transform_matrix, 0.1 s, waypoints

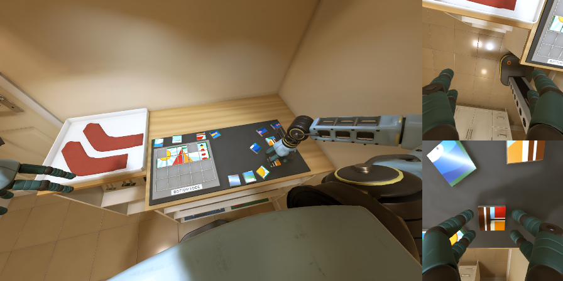R 297 -426 44, 0 -1 -100, -16 -99 0, 56, tips 19 -36 131, 19 36 131, -19 36 131, -19 -36 131. L 362 330 282, 0 0 -100, 0 -100 0, 112, tips 19 66 131, 19 -66 131, -19 -66 131, -19 66 131. Base. Camera 119 -27 632, 54 -21 -82, -37 -93 0
right matrix: 0.987 -0.162 0.005 0.297 -0.162 -0.987 -0.005 -0.426 0.005 0.005 -1.000 0.044; gripper: 0.056; thumb: 0.019 -0.036 0.131; index: 0.019 0.036 0.131; middle: -0.019 0.036 0.131; ring: -0.019 -0.036 0.131
left matrix: 1.000 0.000 -0.002 0.362 0.000 -1.000 0.001 0.330 -0.002 -0.001 -1.000 0.282; gripper: 0.112; thumb: 0.019 0.066 0.131; index: 0.019 -0.066 0.131; middle: -0.019 -0.066 0.131; ring: -0.019 0.066 0.131
base: 0.000 0.000 0.000

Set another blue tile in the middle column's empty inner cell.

right matrix: 0.985 -0.171 0.000 0.297 -0.171 -0.985 -0.002 -0.425 0.000 0.002 -1.000 0.034; gripper: 0.046; thumb: 0.019 -0.032 0.131; index: 0.019 0.032 0.131; middle: -0.019 0.032 0.131; ring: -0.019 -0.032 0.131
left matrix: 1.000 0.000 -0.001 0.362 0.000 -1.000 0.001 0.330 -0.001 -0.001 -1.000 0.282
